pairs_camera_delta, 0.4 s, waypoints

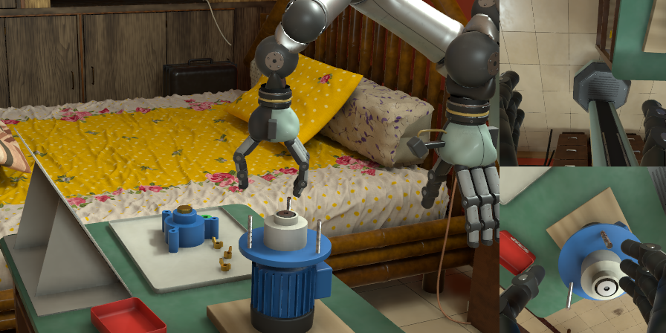R 40 29 1532, -3 95 32, 100 6 -7, 82, tips 0 -51 145, 23 48 146, 0 48 147, -23 48 147. L 305 73 1229, -2 95 31, -37 -30 88, 126, tips 0 76 145, 23 -74 147, 0 -74 147, -23 -74 147. Base. Camera 781, 2 -95 -31

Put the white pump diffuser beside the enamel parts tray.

R: position x=+29 y=+23 z=-51 rotation rx=+0.2 ry=-8.1 rz=-2.8 grip=+1 thumb thumb_x=+0 thumb_y=+0 thumb_z=+0 index index_x=+0 index_y=+0 index_z=+0 middle middle_x=+0 middle_y=+0 middle_z=+0 ring ring_x=+0 ring_y=+1 ring_z=+0 | L: position x=+0 y=+0 z=+0 | base forward=+0 left=+0 turn_left=+0.0
